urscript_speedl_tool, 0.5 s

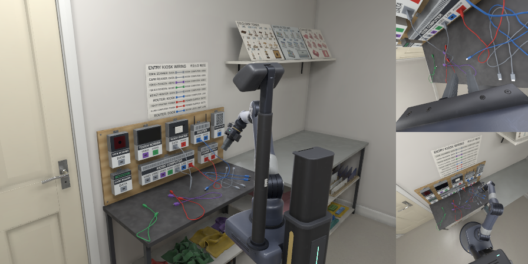R 159 563 1659, -56 81 -17, 57 53 63, 22. Base. Camera 820, 0 27 96, 100 0 0

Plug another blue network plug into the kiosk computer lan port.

speedl(in_tool([-0.094, -0.059, 0.005, -0.85, -0.46, -0.18]), a=5)
rq_move(205)
set_base([0.000, 0.000, 0.000])
